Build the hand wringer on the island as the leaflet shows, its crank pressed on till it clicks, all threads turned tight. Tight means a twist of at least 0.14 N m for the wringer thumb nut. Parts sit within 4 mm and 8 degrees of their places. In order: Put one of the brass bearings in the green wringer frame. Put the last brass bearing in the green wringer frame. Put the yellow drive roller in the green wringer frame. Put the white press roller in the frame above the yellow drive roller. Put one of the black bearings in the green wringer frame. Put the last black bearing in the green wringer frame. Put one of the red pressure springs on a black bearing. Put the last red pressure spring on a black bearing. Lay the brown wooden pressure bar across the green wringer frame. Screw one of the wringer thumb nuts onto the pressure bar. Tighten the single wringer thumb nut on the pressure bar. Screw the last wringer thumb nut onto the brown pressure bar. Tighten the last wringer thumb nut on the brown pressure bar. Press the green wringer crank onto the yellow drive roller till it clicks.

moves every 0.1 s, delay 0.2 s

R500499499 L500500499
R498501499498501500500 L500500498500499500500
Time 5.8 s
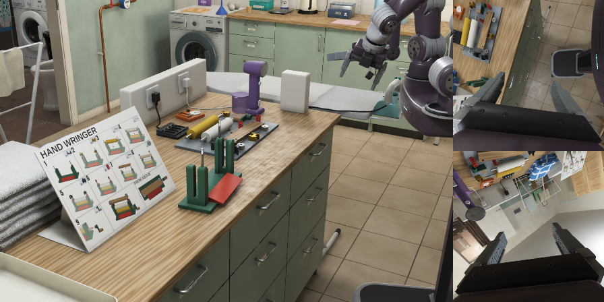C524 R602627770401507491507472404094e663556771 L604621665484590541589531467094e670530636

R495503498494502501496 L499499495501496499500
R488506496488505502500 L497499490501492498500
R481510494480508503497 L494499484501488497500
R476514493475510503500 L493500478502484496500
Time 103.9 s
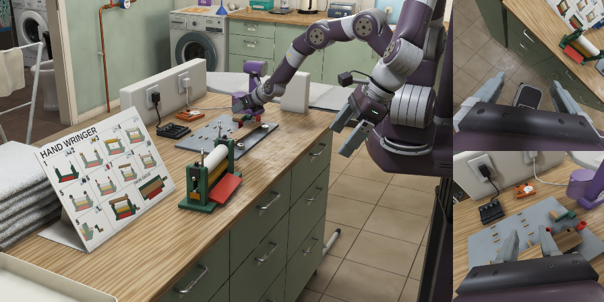C524 R512678764445556562576501565042e581592702 L564619536453587514499484599094e619530577

R503503522
R502501510501502500500
hold
hold
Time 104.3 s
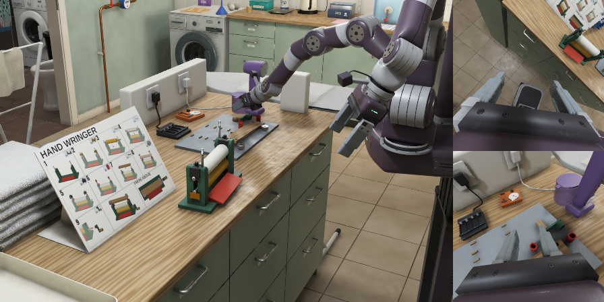C524 R514681778450556566580501560042e581599709 L564619536453587514499484599094e619530577

hold
hold
R501502500
R501507500
R500515500500500501500
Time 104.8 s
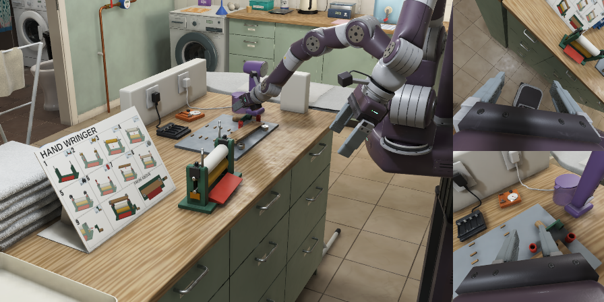C524 R514681779451556567581500559042e580600710 L564619536453587514499484599094e619530577

R500522499
R500525499
R501525499
R501520499
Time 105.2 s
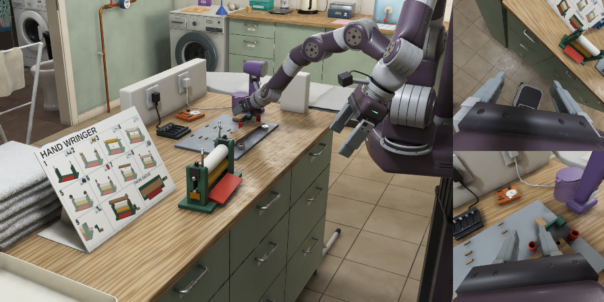C524 R513688779451556567581501559042e580606710 L564619536453587514499484599094e619530577

R501512499
hold
hold
R501499499
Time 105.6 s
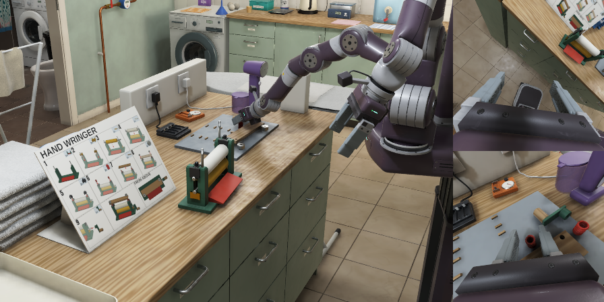C524 R513697779451555567581501559042e579615711 L564619536453587514499484599094e619530577

R501499499500500500460
R501499499500500500460
R501499499500500500466
hold
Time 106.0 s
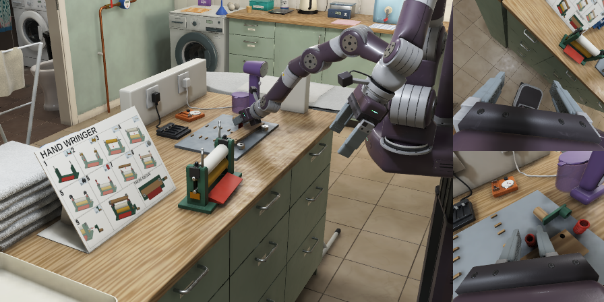C524 R513697779450555567581501559020e579615711 L564619536453587514499484599094e619530577

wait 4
R501494500
R501487500
R500476500
R501468498
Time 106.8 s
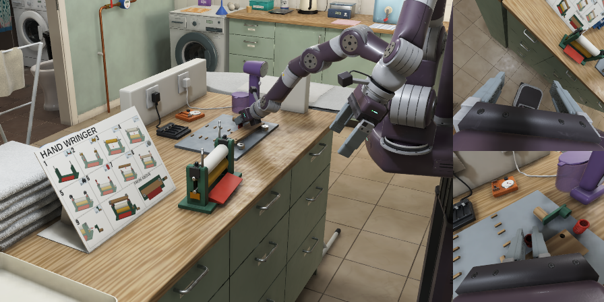C524 R513697779451556567581501559019e579614711 L564619536453587514499484599094e619530577

R500464492500499500500
R499466484500497500500
R498473469500495500500e501466486 Le500500500
R497478456500494500500
